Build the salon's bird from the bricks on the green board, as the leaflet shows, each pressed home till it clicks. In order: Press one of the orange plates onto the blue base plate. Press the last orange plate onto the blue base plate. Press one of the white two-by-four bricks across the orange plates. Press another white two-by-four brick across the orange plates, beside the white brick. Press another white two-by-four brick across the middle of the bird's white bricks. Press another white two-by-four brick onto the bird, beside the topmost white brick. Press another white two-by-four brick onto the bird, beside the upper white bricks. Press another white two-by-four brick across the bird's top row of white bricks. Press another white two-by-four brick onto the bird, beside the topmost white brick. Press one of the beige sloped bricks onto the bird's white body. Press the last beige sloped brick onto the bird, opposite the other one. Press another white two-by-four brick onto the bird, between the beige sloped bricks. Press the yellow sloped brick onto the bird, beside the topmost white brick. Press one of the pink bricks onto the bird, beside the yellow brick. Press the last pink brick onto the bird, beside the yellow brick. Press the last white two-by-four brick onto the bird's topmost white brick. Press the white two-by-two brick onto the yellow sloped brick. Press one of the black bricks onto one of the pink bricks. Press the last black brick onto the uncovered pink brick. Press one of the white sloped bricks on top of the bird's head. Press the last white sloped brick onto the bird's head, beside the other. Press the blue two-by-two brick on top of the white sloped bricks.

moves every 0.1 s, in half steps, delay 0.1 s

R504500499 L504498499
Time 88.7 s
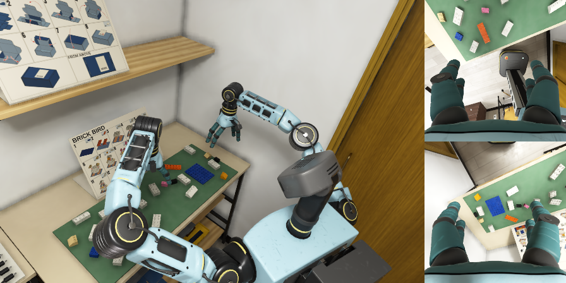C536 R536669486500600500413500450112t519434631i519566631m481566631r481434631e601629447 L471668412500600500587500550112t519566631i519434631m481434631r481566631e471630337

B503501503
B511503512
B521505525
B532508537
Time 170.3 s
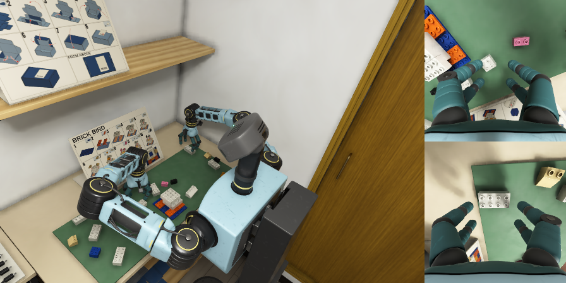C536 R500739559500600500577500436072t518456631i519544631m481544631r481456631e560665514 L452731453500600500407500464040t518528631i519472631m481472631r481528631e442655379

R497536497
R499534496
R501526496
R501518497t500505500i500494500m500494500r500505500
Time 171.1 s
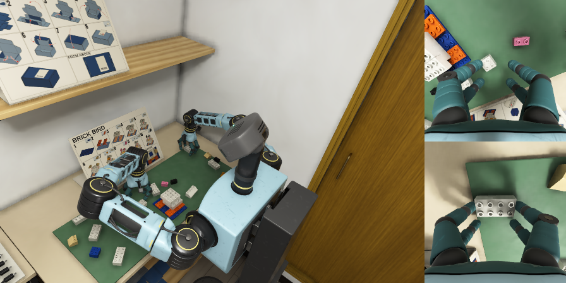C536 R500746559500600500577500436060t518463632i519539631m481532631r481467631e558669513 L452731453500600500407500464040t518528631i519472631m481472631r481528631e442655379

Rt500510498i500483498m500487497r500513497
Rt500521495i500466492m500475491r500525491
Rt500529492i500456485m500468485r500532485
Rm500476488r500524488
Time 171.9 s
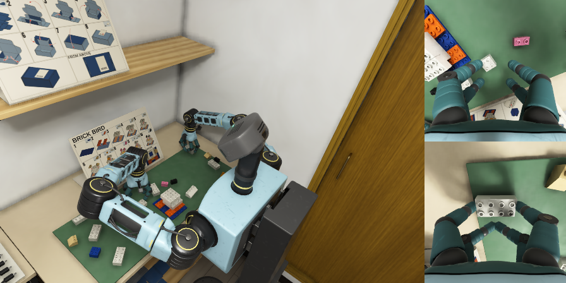C536 R500744559500600500577500436057t519465631i519538631m481505624r481494624e559668514 L452731453500600500407500464040t518528631i519472631m481472631r481528631e442655379

R500458458500484500500
R501458436500474500500
R501460413500464500500
R501462398500456500500
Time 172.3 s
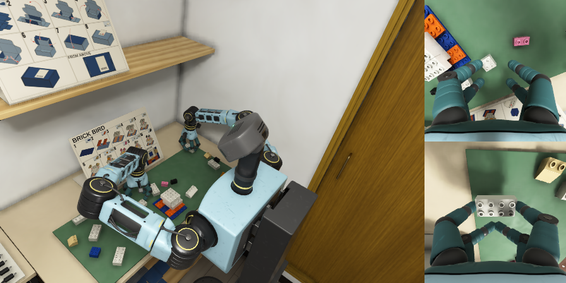C536 R500737549500600501585500448057t519465631i519538631m481505624r481494624e566662515 L452731453500600500407500464040t518528631i519472631m481472631r481528631e442655379

R498466391498454501500
R497470389498452501500
R499472388498452501500
R501476387497452499500e512480498
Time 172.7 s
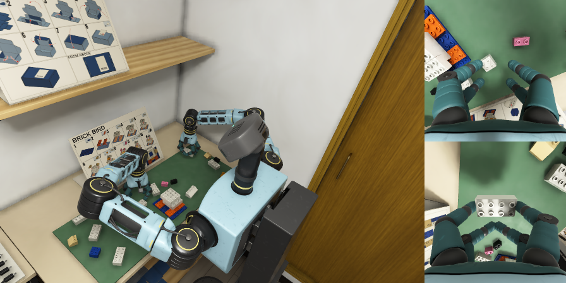C536 R499732531500600501596501474057t519465631i519538631m481505624r481494624e573659516 L452731453500600500407500464040t518528631i519472631m481472631r481528631e442655379

R501476387497452499500
R499478388497452499500
R499480388499452498500
R499482388500452500500
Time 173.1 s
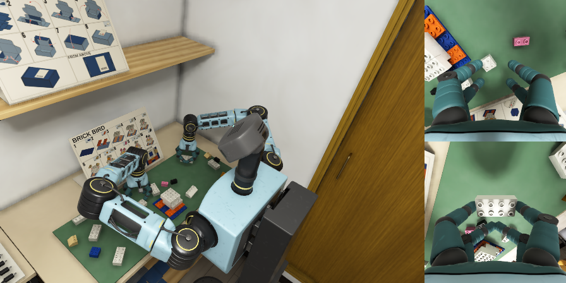C536 R499728512500600501600500502057t519465631i519538631m481505624r481494624e574656515 L452731453500600500407500464040t518528631i519472631m481472631r481528631e442655379

R499484388498452501500
R499484388497452499500t499531491i501453482m500487493
R499486388497452499500i501453482
R499486388497452499500i502453482e459482491
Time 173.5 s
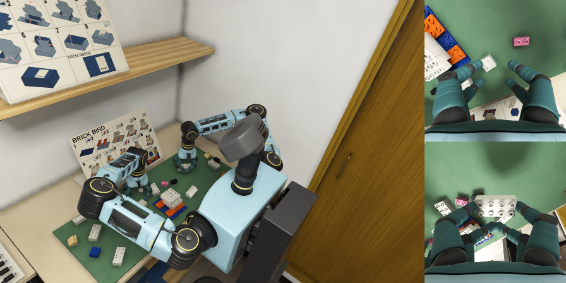C536 R499725493500600501595500531057t518465631i519538631m481505624r481494624e571654515 L452731453500600500407500464040t518528631i519472631m481472631r481528631e442655379

R500488390498452501500i502453482
R500490390498452501500i502453482
R500494390498452501500i502453482
R501496392499452498500i502453482
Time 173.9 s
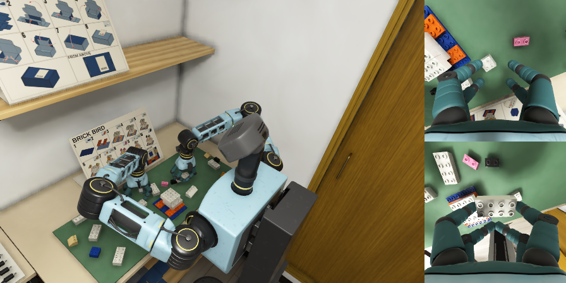C536 R499724474500600501582500557057t518465631i519538631m481505624r481494624e562651512 L452731452500600500407500464040t518528631i519472631m481472631r481528631e442655379

R499500401499458498500i502453482
R500504413498464501500i502453482
R499512430498470501500i502453482
R501516449498476501500i502453482
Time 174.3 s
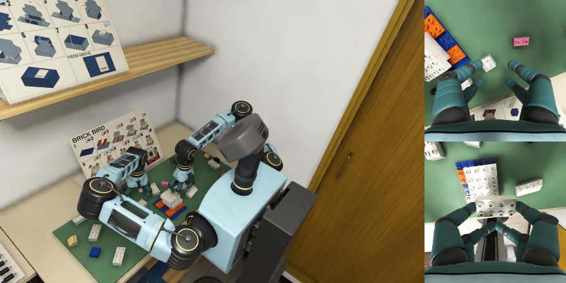C536 R499724458500600501567500575057t518465631i519538631m481505624r481494624e552650509 L452731452500600500407500464040t518528631i519472631m481472631r481528631e442655379

R502526468i502453482
R503532484498494501500i502453482
R502532495i502453482
R502526499i502453482
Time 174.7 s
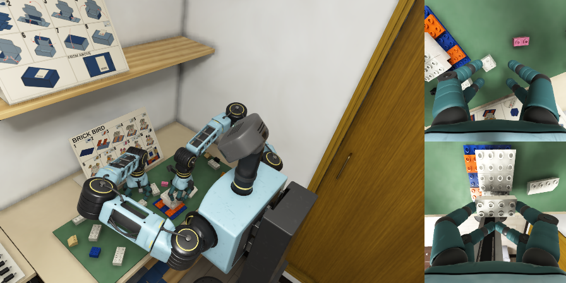C536 R499729454500600500562500579057t518465631i519538631m481505624r481494624e548652508 L452731452500600500407500464040t518528631i519472631m481472631r481528631e442655379

R502516499i502453482
Ri502453482
Ri502453482
Ri502453482
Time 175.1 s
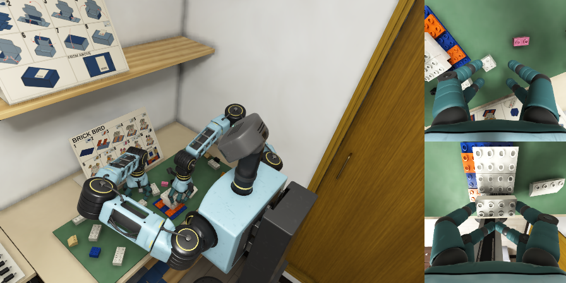C536 R499732454500600500562500579057t518465631i519538631m481505624r481494624e548653508 L452731452500600500407500464040t518528631i519472631m481472631r481528631e442655379

Ri502453482
Ri502453482
Ri502453482
Ri502453482
R500500500i502453482
Ri502453482
Ri502453482
Ri502453482
Ri502453482
Ri502453482
R503500497i502453482
R503502497501502497500i502453482e492494494
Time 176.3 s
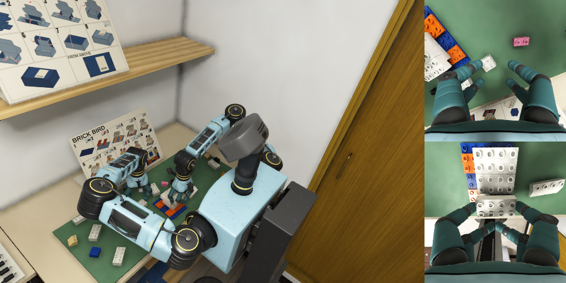C536 R499732454500600500562500579057t518465631i519538631m481505624r481494624e548654508 L452731452500600500407500464040t518528631i519472631m481472631r481528631e442655379

R502508495501502496500i502453482
R501516497i502453482
R501520497i502453482
R501520502i502453482
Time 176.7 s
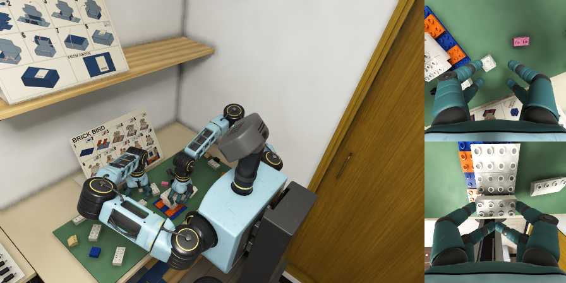C536 R499734454502600500562499578057t518465631i519538631m481505624r481494624e546654507 L452731452500600500407500464040t518528631i519472631m481472631r481528631e442655379

R499516503i502453482
R498512501i502453482
R499510498i502453482
R501508497i502453482
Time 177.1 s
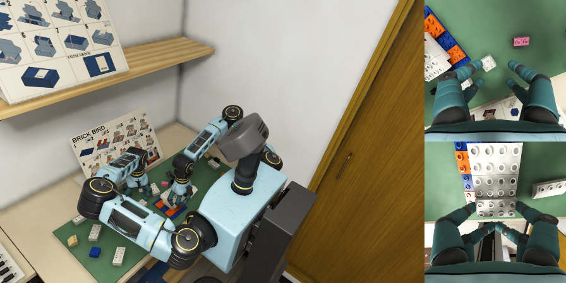C536 R498737454502600500562499578057t518465631i519538631m481505624r481494624e546655507 L452731452500600500407500464040t518528631i519472631m481472631r481528631e442655379

R502508499i502453482
R502512499i502453482
R502514499i502453482
R502514499i502453482
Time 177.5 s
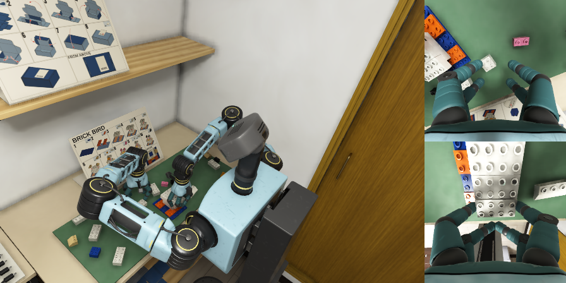C536 R498738454502600500562499578057t518465630i519538631m481505624r481494624e545656507 L452731452500600500407500464040t518528631i519472631m481472631r481528631e442655379

R500516500i502453482
R500514500i502453482
Ri502453482
Rt500530492i502453482
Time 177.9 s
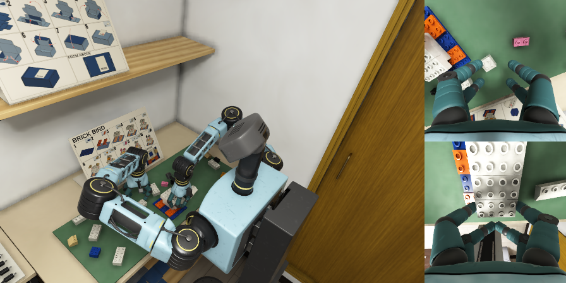C536 R498739454501600501562499578057t518466630i519538631m481505624r481494624e545656507 L452731452500600500407500464040t518528631i519472631m481472631r481528631e442655380

R503510501i502453482
R503504501i501453482
R502500499i501453482
Rt501530492i501453482
Ri501453482
Ri501453482
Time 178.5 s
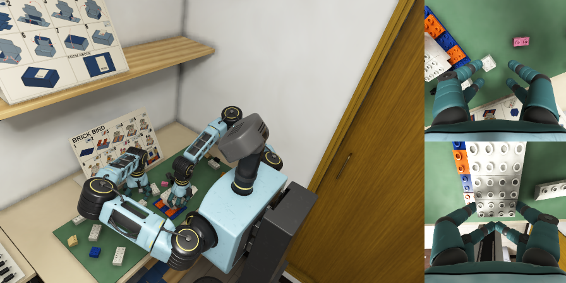C536 R498739454502600500562499578057t518466630i519538631m481505624r481494624e545656507 L452731452500600500407500464040t518528631i519472631m481472631r481528631e442655379

Ri501453482
Ri501453482
Rt500516498i501474495m500493497r500507497
R500500500t499500500i500499500m500501500r500501500
Rt500498500i500502500m500502500r500498500 L503500503
Rt500496500i500504500m500504500r500496500 L507502508500498500500
R502494499t501490500i500509500m500517503r500482503 L514506523500494500500
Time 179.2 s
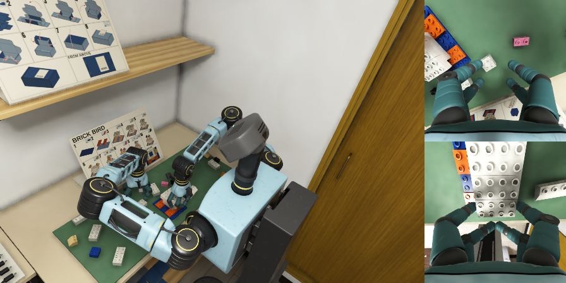C536 R498739454502600500562499578062t518463631i519541631m481508625r481493625e545656507 L452731453500600500407500464040t518528631i519472631m481472631r481528631e443655380

R504484499t500488500i500513500m500530506r500470506 L522510539500490500500
R504470501t500494500i500507500m500529505r500471505 L530516557500486500500
R503462501t500501500i500499500m500521503r500480503 L538520574500482500500
R505462507500504500500i500495500m500512501r500488501 L543522580502480499500
